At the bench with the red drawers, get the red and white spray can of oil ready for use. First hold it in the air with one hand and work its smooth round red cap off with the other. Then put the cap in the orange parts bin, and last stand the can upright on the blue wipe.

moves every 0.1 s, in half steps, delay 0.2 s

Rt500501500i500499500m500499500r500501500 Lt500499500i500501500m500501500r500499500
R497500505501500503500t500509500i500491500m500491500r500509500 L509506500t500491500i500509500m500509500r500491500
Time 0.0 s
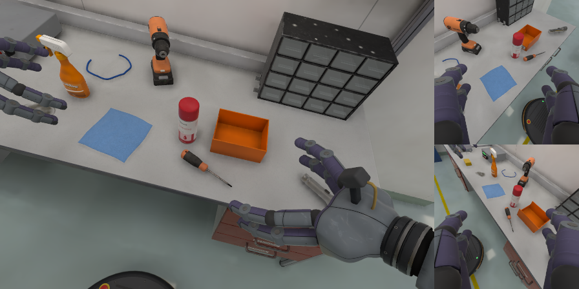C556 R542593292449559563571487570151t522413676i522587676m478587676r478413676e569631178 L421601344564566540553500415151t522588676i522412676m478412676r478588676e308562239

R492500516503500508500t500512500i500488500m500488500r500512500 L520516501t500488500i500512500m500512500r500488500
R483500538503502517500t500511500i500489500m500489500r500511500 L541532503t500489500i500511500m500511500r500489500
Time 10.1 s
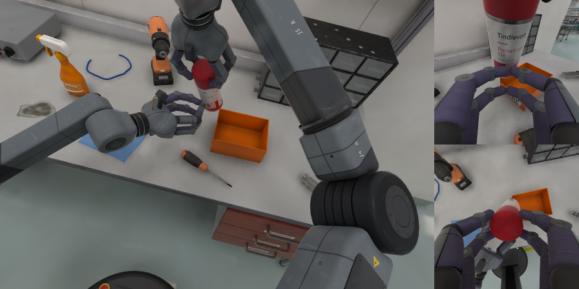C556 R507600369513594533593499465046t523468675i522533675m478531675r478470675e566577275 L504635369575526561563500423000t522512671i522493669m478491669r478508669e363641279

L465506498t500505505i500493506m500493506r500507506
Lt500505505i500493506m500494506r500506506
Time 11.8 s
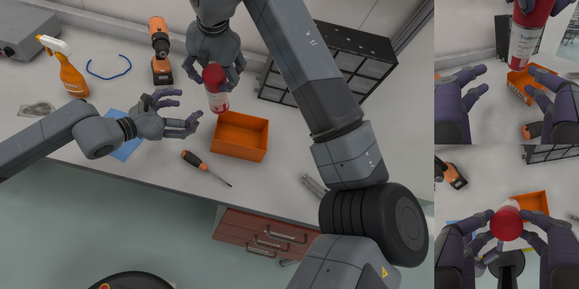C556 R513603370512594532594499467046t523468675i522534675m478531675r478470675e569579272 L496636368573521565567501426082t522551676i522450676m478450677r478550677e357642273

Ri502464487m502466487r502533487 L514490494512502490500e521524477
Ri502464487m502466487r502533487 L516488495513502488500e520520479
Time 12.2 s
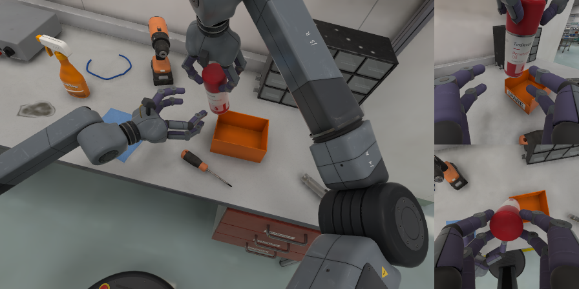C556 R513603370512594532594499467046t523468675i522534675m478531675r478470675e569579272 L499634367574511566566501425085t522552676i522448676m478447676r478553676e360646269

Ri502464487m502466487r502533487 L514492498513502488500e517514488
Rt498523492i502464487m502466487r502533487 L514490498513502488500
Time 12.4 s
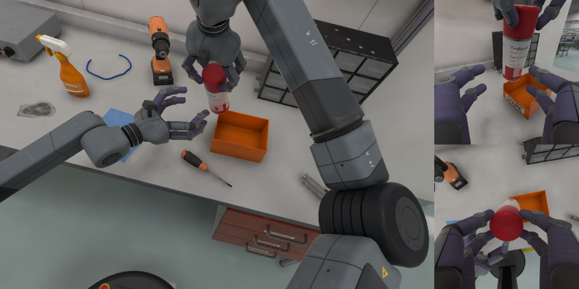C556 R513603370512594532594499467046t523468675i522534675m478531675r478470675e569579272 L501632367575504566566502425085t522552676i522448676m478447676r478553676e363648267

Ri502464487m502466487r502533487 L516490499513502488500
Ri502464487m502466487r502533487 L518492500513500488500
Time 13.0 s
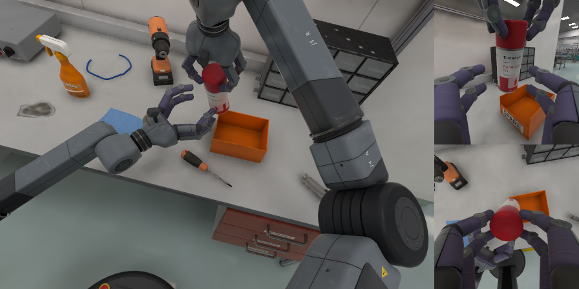C556 R513603370512594532594499467046t523468675i522533675m478531675r478470675e569579272 L506629367575485564566504425085t522552676i522448676m478447676r478553676e368651266

Ri502464487m502466487r502533487 L514494507508500493500e511492522
Ri502464487m502466487r502533487 L513492509507500495500e511494522
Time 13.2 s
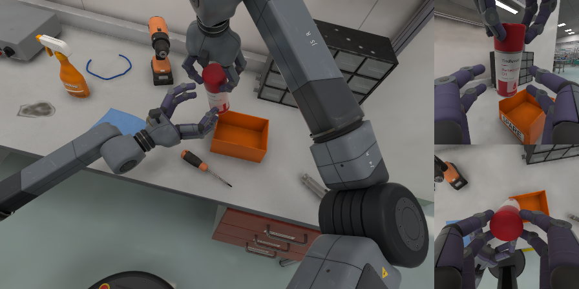C556 R513603370512594532594499467046t523468675i522533675m478531675r478470675e569579272 L508627368575479563565505424085t522552676i522448676m478447676r478553676e370650267

Ri502464487m502466487r502533487 L513494509e513496518
Ri502464487m502466487r502533487 L513494509e512496515
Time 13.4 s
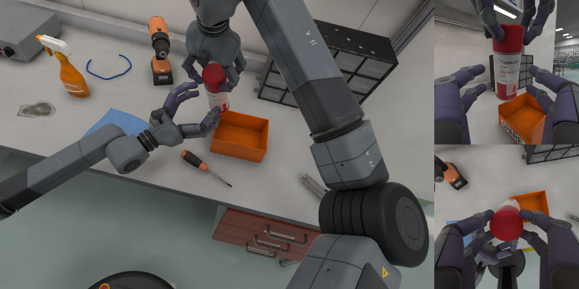C556 R513603370512594532594499467046t523468675i522533675m478531675r478470675e569579272 L510627369574475562565505424085t522552676i522448676m478447676r478553676e371650270

Ri502464487m502466487r502533487 L510496507e510496512
Ri502464487m502466487r502533487 L504498504e504496509
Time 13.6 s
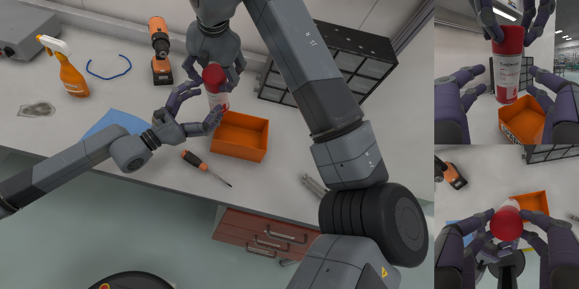C556 R513603370512594532594499467046t523468675i522533675m478531675r478470675e569579272 L511626370574473561565506424085t522552676i522448676m478447676r478553676e372649272

Ri502464487m502466487r502533487
Ri502464487m502466487r502533487 L500498500
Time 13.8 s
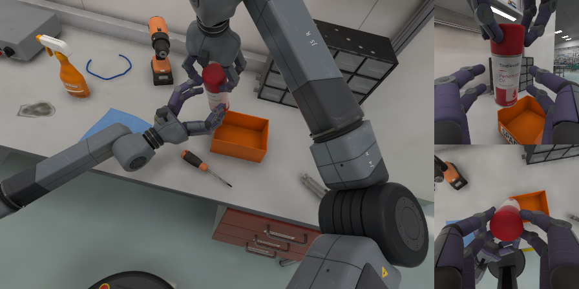C556 R513603370512594532594499467046t523468675i522533675m478531675r478470675e569579272 L512626371574473561565506424085t522552676i522448676m478447676r478553676e374649273

Ri502464487m502466487r502533487
Ri502464487m502466487r502533487
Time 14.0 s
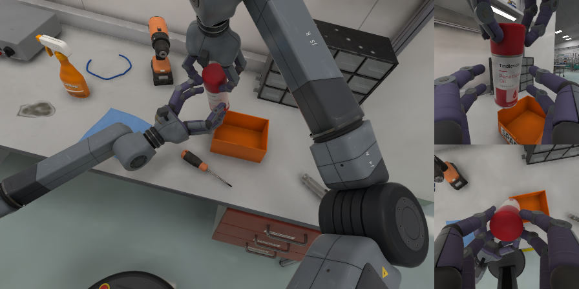C556 R513603370512594532594499467046t523468675i522533675m478531675r478470675e569579272 L513626371574473561565506424085t522552676i522448676m478447676r478553676e374648274

Ri502464487m502466487r502533487 L502498501t500495500i500505500m500505500r500495500
Ri502464487m503466487r503533487 L512496508501500498500
Ri503464487m503466487r503533487 L520494517t500495500i500505500m500505500r500495500e519490525
Ri503464487m503466487r503533487 L522494518501500498500t500495500i500505500m500505500r500495500
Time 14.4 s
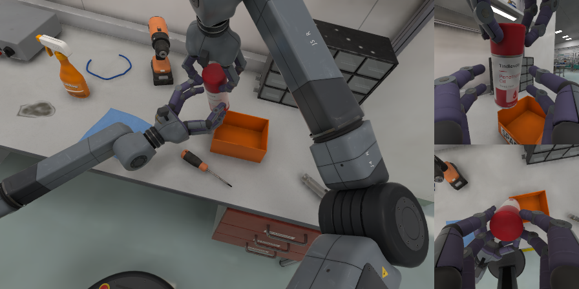C556 R513603370512594532594499467046t523468675i522533675m478531675r478470675e569579272 L513625371574473561565506424083t522551676i522449676m478448676r478552676e374648274

Ri503464487m503466487r503533487 L520494514501500498500t500495500i500505500m500505500r500495500
Ri503464487m503466487r503533487 L511494505t500495500i500505500m500505500r500495500
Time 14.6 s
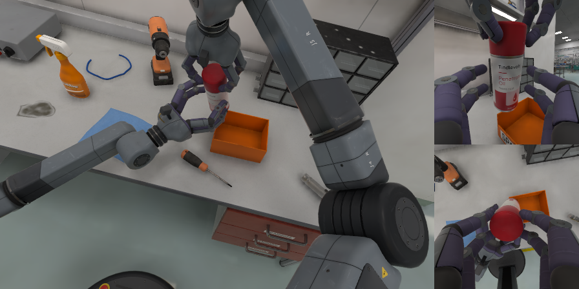C556 R513603370512594532594499467046t523468675i522533675m478531675r478470675e569579272 L515625373574472561565506424076t522547676i522452676m478452676r478548676e376647276

Ri503464487m503466487r503533487 L502498501t500495500i500505500m500505500r500495500
Ri503464487m503466487r503533487 Lt500495500i500505500m500505500r500495500
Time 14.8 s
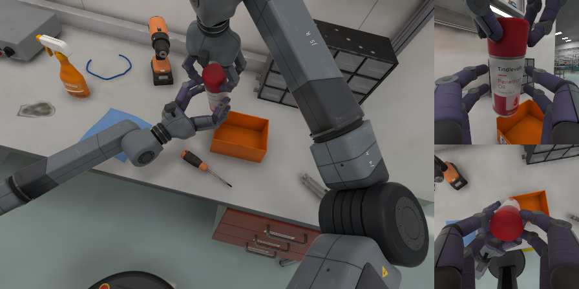C556 R513603370512594532594499467046t523468675i522533675m478531675r478470675e569579272 L517624375574471561565506424070t522544676i522455676m478455676r478545676e378647278

Ri503464487m503466487r503533487 Lt500495500i500501500m500505500r500495500
Ri503464487m503466487r503533487 Lt500501500m500501500r500495500
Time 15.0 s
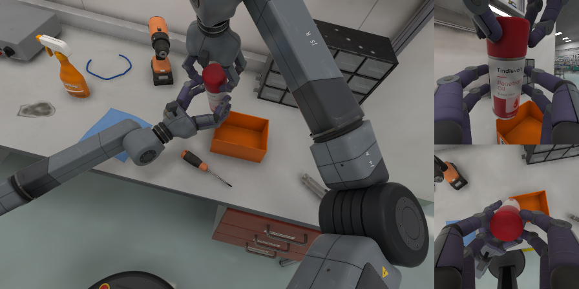C556 R513603370512594532594499467046t523468675i522533675m478531675r478470675e569579272 L518624375574471561565505424064t522541676i522458676m478457676r478543676e379647279

Ri503464487m503466487r503533487 Lt500488497i500519496m500518496r500482496
Ri503464487m503466487r503533487 Lt500469490i500545484m500544484r500458485
Ri503464487m503466487r503533487 Lt500454480i500563467m500563467r500439468
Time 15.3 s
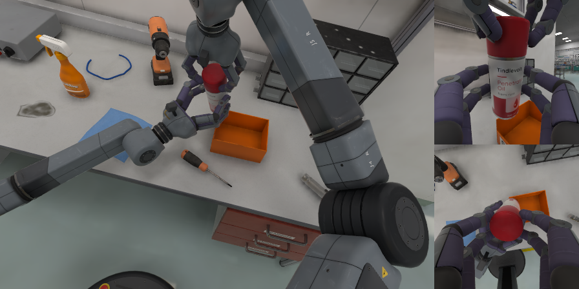C556 R513603370512594532594499467046t523468675i522533675m478531675r478470675e569579272 L518624375574471561565506424063t522540676i522458676m478458676r478540676e378647278

Ri503464487m503466487r503533487 Lt500453479i500564465m500564466r500437466
Ri503464487m503466487r503533487
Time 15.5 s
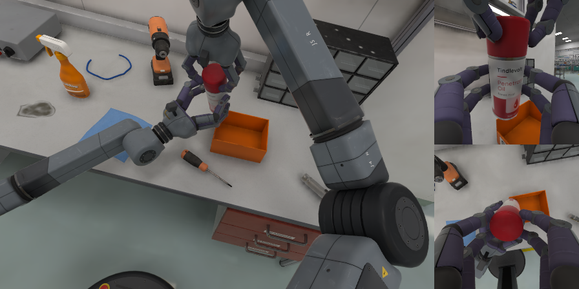C556 R513603370512594532594499467046t523468675i522533675m478531675r478470675e569579272 L518624375574471561565505424059t522538675i522461676m478461675r478538676e379647279

Ri503464487m503466487r503533487
Ri503464487m503466487r503533487
Rt499529489i503457481m503459482r503540482
R499494497t499531488i503454479m503456480r503543480
R499490497i503453479m503456480r503544480
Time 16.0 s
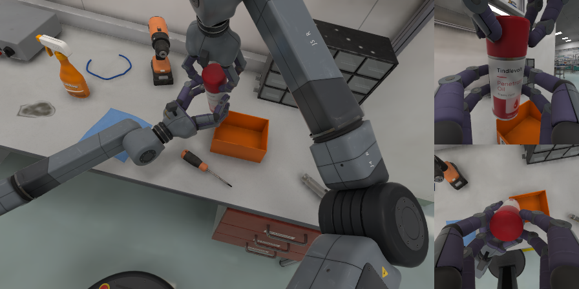C556 R513603370512594532594499467046t523468675i522533675m478531675r478470675e569579272 L518624375574471561565506424058t522538675i522461675m478461675r478538675e379647279

R497484496t498531488i503453479m503456480r503543480
R496480494i503454479m503456480r503543480
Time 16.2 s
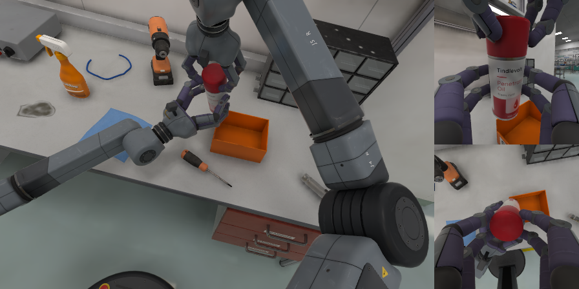C556 R513603369512594532594499467046t523468675i522533675m478531675r478470675e569579272 L518624375574471561565506424058t522538675i522461675m478461675r478538675e379647279

R495476493i503454479m503456479r503543479
R495476493i503454480m503456480r503543480
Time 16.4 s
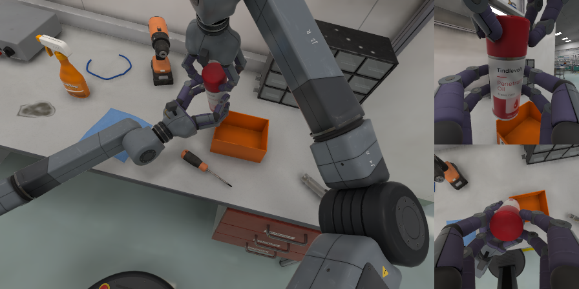C556 R513602369512594532594499467046t523468675i522533675m478531675r478470675e569579272 L518623375574471561565506424058t522538675i522461675m478461675r478538675e379647279

R494480495i503454480m503456480r503543480
R496484494i503454479m503456480r503543480
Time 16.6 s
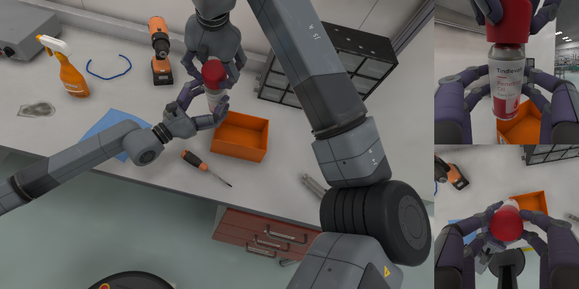C556 R512599369512594533594499467046t523468675i522533675m478531675r478470675e569578272 L518625375574472561565506424058t522537675i522461675m478461675r478538675e378647278

R497492496i503454479m503456480r503543480
Ri503454480m503456480r503543480
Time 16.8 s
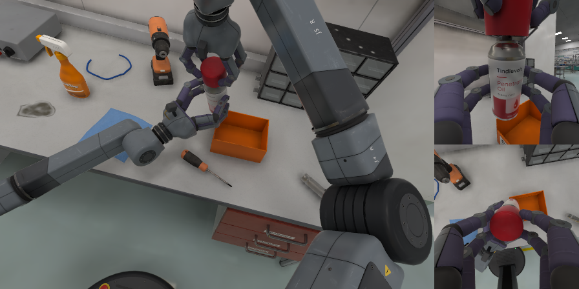C556 R512597368512594533594499467046t523468675i522533675m478531675r478470675e568577273 L518624375574471561565506424058t522537675i522461675m478461675r478538675e378647278

Ri503454480m503456480r503543480
Ri503454479m503456480r503543480
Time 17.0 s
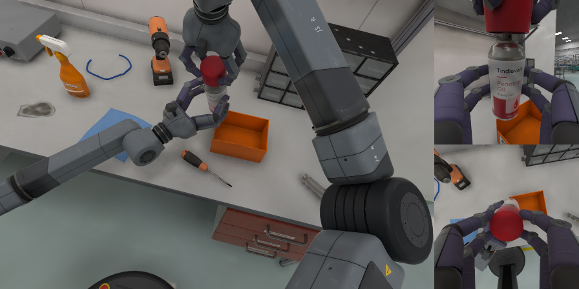C556 R512596368512594533594499467046t523468675i522533675m478531675r478470675e568576273 L518624375574471561565505424058t522537675i522461675m478461675r478538675e378647278

R499494497i503454479m503456480r503543480
R496476491i503454479m503456480r503543480
R493462487i503454479m503456480r503543480e499472502 L495498497
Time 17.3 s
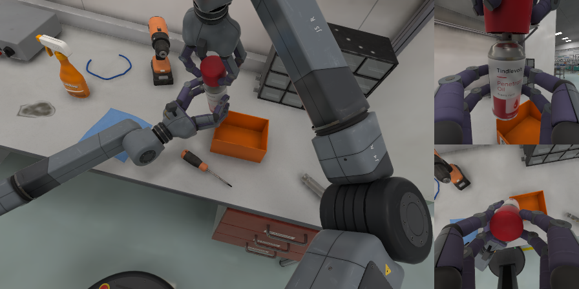C556 R512596368512594533594499467046t523468675i522533675m478531675r478470675e568576273 L518624375574471561565505424058t522537675i522461675m478461675r478538675e378647278

R500472491499498502500i503454479m503456480r503543480e504472497 L481500497500498500500
R517492497496498503500i503454479m503456480r503543480e512486490 L463506497497496501500
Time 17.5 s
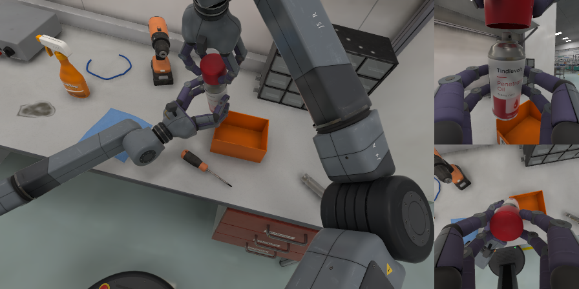C556 R511593367512594533594499467046t523468675i522533675m478531675r478470675e568575273 L518624375574471561565505424058t522537675i522461675m478461675r478538675e378647278

R539516506494496504500i503454479m503456480r503543480e516502486 L438514493494492504500e462514456
R556532513493494505500i503454479m503456480r503543480 L417514491491488504500
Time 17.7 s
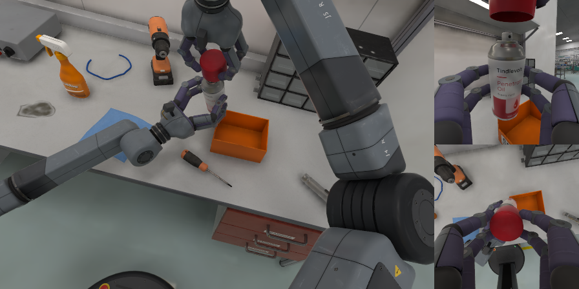C556 R512591366511594532595500468046t523468675i522533675m478531675r478470675e569572273 L515625375573472562566505425058t522537675i522461675m478461675r478538675e377647278

R566546511490494506500i503454479m503456480r503543480 L403526489490488506500
R570546513490494506500i503454479m503456480r503543480 L397514490491488504500
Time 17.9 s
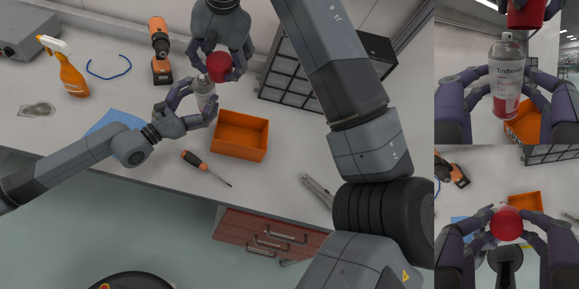C556 R517594367510595530595500469046t523468675i522533675m478531675r478470675e570571271 L507627374571475565568504427058t522537675i522461675m478461675r478538675e373647273

R565558513490492506500i503454479m503456479r503543480 L397520490490486506500
R561564513489492508500i503454479m503456479r503543480 L398522489490486506500
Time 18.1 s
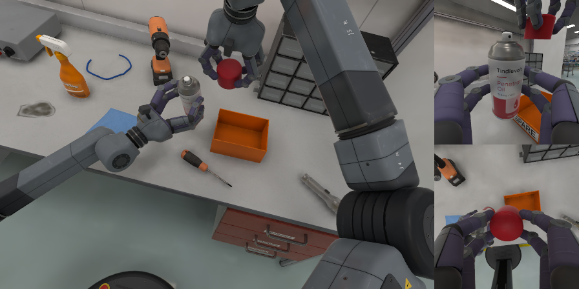C556 R524598368506596526596502471046t523468675i522533675m478531675r478470675e573574269 L496629373569479569571503430058t522537675i522461675m478461675r478538675e367651265

R555568510489494508500i503454479m503456480r503543480 L398522489491486504500
R547574508490494506500i503454479m503456480r503543480 L397522490489486504500
